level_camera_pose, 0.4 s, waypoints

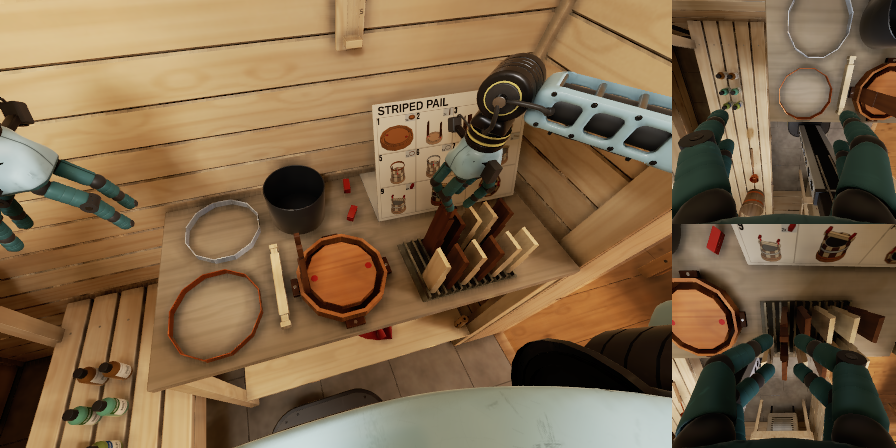R 233 422 366, 0 100 0, 97 0 26, 21, tips 19 -19 131, 19 18 131, -19 18 131, -19 -18 131. L -355 309 225, 0 100 0, 96 0 26, 112, tips 19 66 131, 19 -66 131, -19 -66 131, -19 66 131. Base. Head -15 54. Camera 1462, 0 81 58, 100 0 0
R558606342500600500597500526021t500500500i500500500m500500500r500500500 L411577306500600500596500526112t500500500i500500500m500500500r500500500 B500500500 E500500

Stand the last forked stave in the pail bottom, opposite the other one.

R558611342500600500597500526021
